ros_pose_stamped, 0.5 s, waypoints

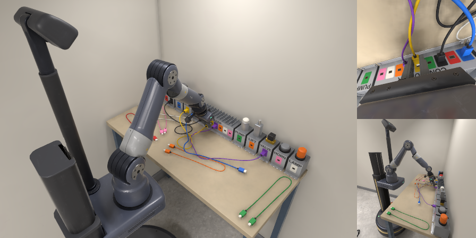R 621 108 53, 43 1 -90, -5 100 -1, 17. Base. Camera -222 -645 939, 52 61 -60, 75 -66 -3
pose: {position: {x: 0.6212, y: 0.1084, z: 0.0527}, orientation: {x: -0.027, y: 0.976, z: 0.002, w: 0.218}}
gripper: {position: 0.0168}
base: {forward: 0.0000, left: 0.0000, turn_left: 0.000}

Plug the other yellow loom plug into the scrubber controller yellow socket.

pose: {position: {x: 0.6333, y: 0.1090, z: 0.0532}, orientation: {x: -0.027, y: 0.976, z: 0.002, w: 0.218}}
gripper: {position: 0.0000}
base: {forward: 0.0002, left: 0.0000, turn_left: 0.000}
